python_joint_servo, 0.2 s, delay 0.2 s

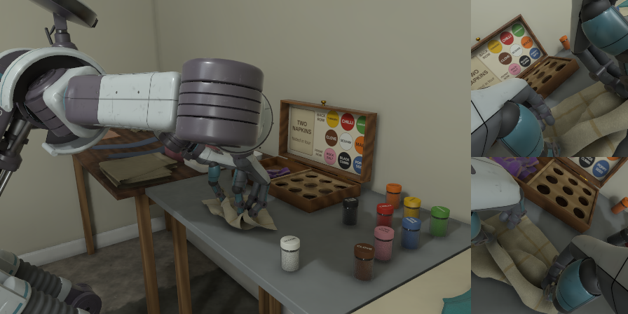R joints -25 99 41 138 67 -69 67, 474 -328 45, -37 3 -93, 92 -10 -37, 0, tips 23 57 150, 31 68 153, 6 67 153. L joints 110 15 -100 127 27 -90 95, 538 -183 34, 15 -5 -99, -93 32 -16, 31, tips 21 -32 153, 30 -84 154, 6 -84 154. Torso joints 376. Base. Camera -131 -1148 497, 56 78 -28, 81 -59 -4
right.servo_j([-0.434, 1.731, 0.707, 2.416, 1.161, -1.209, 1.166])
right.gripper.move(0.000)
right.move_thumb(0.023, 0.057, 0.150)
right.move_index(0.031, 0.068, 0.153)
right.move_middle(0.006, 0.067, 0.153)
left.servo_j([1.913, 0.270, -1.752, 2.209, 0.465, -1.572, 1.663])
left.gripper.move(0.031)
left.move_thumb(0.021, -0.032, 0.153)
left.move_index(0.030, -0.084, 0.154)
left.move_middle(0.006, -0.084, 0.154)
torso.move(0.376)
base.move(0.000, 0.000, 0.000)

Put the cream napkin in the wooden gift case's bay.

right.move_thumb(0.024, 0.075, 0.141)
right.move_index(0.030, 0.052, 0.146)
right.move_middle(0.007, 0.061, 0.150)
left.servo_j([1.914, 0.270, -1.747, 2.198, 0.469, -1.563, 1.655])
left.gripper.move(0.049)
left.move_thumb(0.022, -0.022, 0.153)
left.move_index(0.030, -0.093, 0.154)
left.move_middle(0.006, -0.094, 0.154)
